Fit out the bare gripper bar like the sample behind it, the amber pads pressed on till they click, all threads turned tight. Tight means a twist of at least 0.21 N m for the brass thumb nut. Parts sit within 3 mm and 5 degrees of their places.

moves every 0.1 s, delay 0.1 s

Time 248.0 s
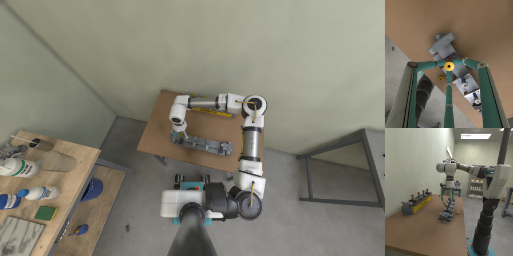C566 R480727337499600500600501509021t500484699i515508699m485509699e567634331

R499499498500577499500t500512497i483494494m515489494e495489499
R498499498500577500500t500514496i480493493m517487493
R498499498500576500500t500515495i478492492m519486492
R499499498500576500500e496488498
R498499498500576500500
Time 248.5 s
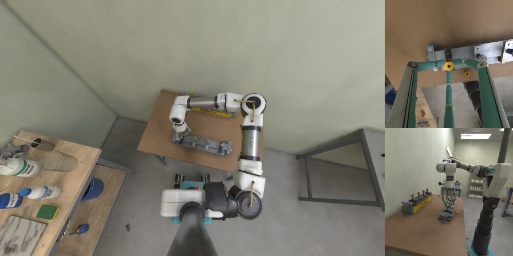C566 R480730338500600500552500415021t500484699i515508699m485509699e565631331

R498499498500576500500
R498499498500576500500t500512496i481495493m516488493e495487497
R498499499500576500500t500514495i479494492m517487492
R498499499500577500500t500515495i478493492m519486492
R498499499500577500500e494483495
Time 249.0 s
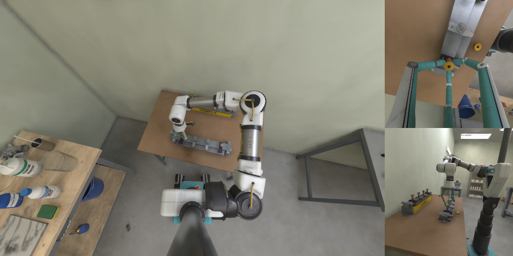C566 R480730338500600500447500415021t500484699i515508699m485509699e563626330

R498499499500577500500
R498499500500572500500
R498499500500552500500
hold
hold
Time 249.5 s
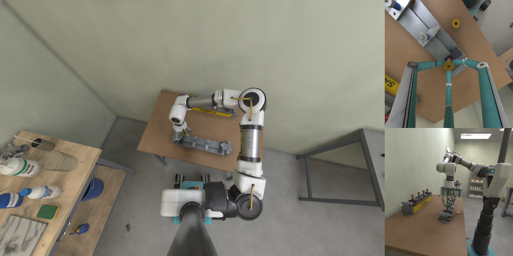C566 R480730338500600500400500496021t500484699i515508699m485509699e559619328

hold
hold
hold
R498499500501494500500t500507498i489496497m510493497
R498499500501485500500t500501500i500500501m500500501
R498499500500465500500t500499500i501500500m499501500
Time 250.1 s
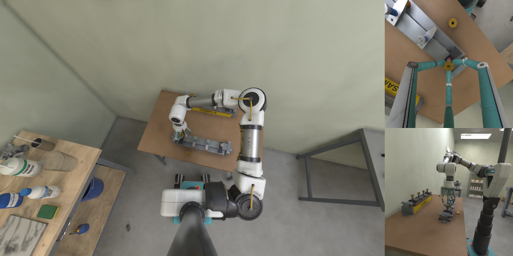C566 R480730338500600500400500500021t500484699i515508699m485509699e559618328

R498499500500445500500t500499500i501501500m499501500
R498499500500431500500t500499499i502501499m499501499
R498499500500425500500t500499499i502501499m498502499
R499499499500423500500m498501500e508516504
R499499498500423500500t500499500i501500500
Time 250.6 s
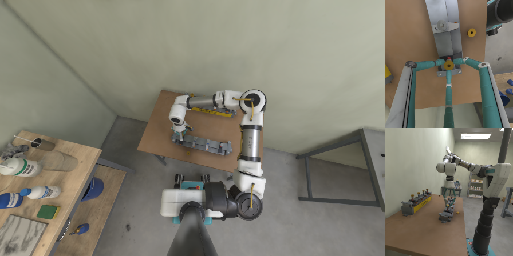C566 R480730338500600500427500432027t500480699i518510699m482510699e562624329

R499499499500423500500
R499499498500424500500t500499500i501501500
R499500499501424500500t500498501i501501501
R500500499501423500500e506512502
R499499498501423500500m499501500
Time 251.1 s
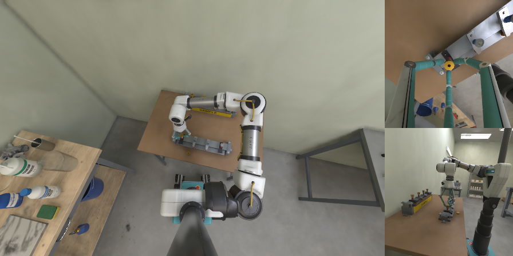C566 R480730338500600500529500404031t500479699i519511699m481511699e565630331

R500499498500423500500
R499499498500424500500
R500499499500424500500
R499499499500423500500e502508501
R499499499500423500500
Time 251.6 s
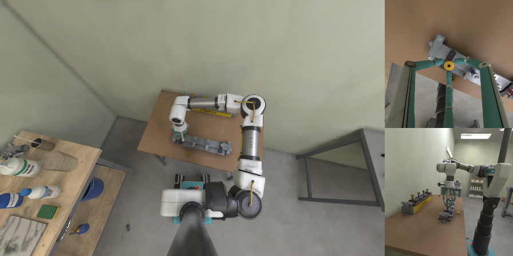C566 R480730337500600500599500485033t500477699i520511700m480512699e566635332

R499499500500423500500
R499499500500423500500
R499499499500423500500
R500499499501424500500
R499499499501424500500e503506500
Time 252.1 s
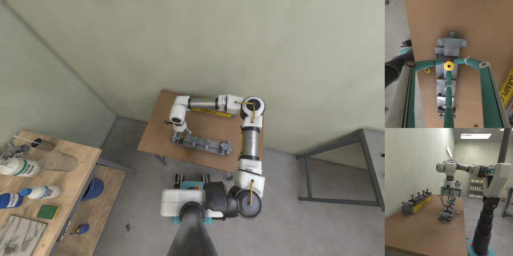C566 R480730338500600500556501583033t500477699i520511700m480512699e567639332

R499500499500424500500
R499499499500423499500
R499499500500423499500
R499499500500423500500e503505500
R499500499500428500500
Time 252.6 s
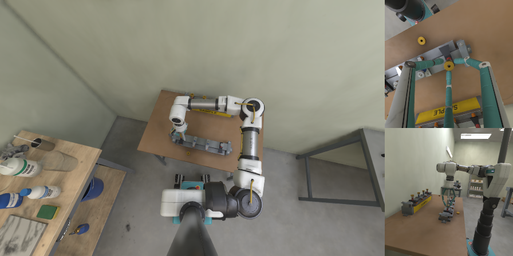C566 R480730338500600500451500587033t500477699i520511700m480512699e568642333

R499499499500448500500
hold
hold
R499499499
hold
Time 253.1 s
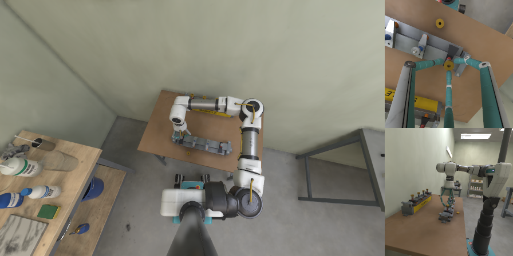C566 R480731338500600500407500537033t500477699i520511700m480512699e568644333

hold
R499499499500507500500t500505500i495497500m504498500
R499499499500518500500
R499499499500538500500t500505500i495497500m504498500
R499499499500556500500t500499500i499500500m504498500
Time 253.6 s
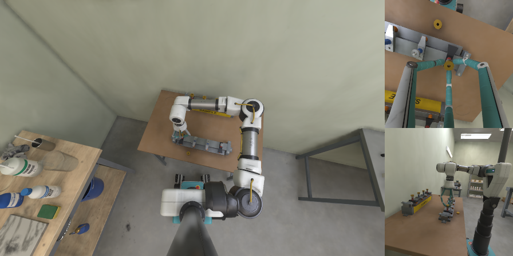C566 R480731338500600500412500547025t500481700i516509700m483510699e568644333

R499499499500569500500t500499500m504497500e499494500
R499500499500574500500t500503499i494499498m502498499
R499500498500576500500t500511497i487493495m509493496
R499499498500576500500t500516495i481489493m517488493
R499499498500576500500t500513496i484491494m514490494
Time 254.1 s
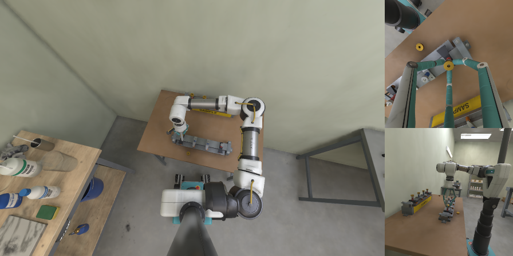C566 R480729337500600500493500600023t500482699i515509699m486510699e568640332

R499499498500576500500e500493499
R499499498500576500500
R498499499500576500500
R498499499500576500500e497491499
R498499499500576500500
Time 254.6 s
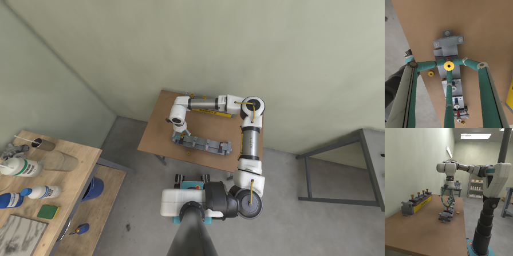C566 R480731338500600500586500551022t500483699i515509699m486510699e567639332

R498499499500576500500
R498499499500576500500e497489498
R499499499500576500500i482491494m515490494
R498499499500576500500t500511497i483491494m514491495
R499498499500577500500t500512496m515491494
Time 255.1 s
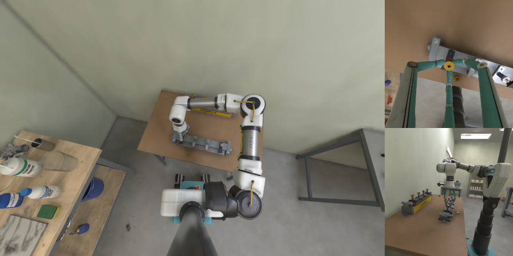C566 R480730338500600500584500446022t500483699i515509700m486510699e565634332

R499499499500577500500t500511497m514491495
R499499499500576500500e497487497
R499499499500576500500i483492494
R498499499500576500500
R499499499500576500500
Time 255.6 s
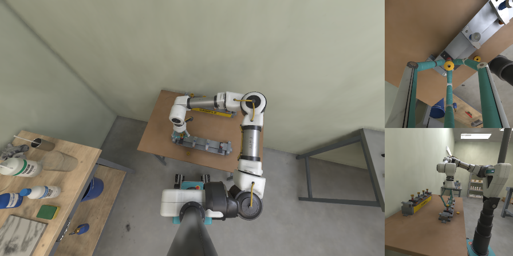C566 R480730338500600500489500401022t500483699i515509699m486510699e564628330

R499499500500576500500
R499499499500576500500e494484496
R499499499500576500500
R499499499500572500500
R499499499500552500500
